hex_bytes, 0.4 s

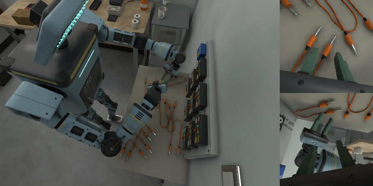R 136 739 471, 33 55 76, -91 40 10, 42. L 195 865 577, -42 84 -34, -64 -1 77, 37. Base. Camera 896, 0 88 47, 100 0 0

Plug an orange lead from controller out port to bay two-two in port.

8008008008008008009E28018008F3800800800AAF800800800
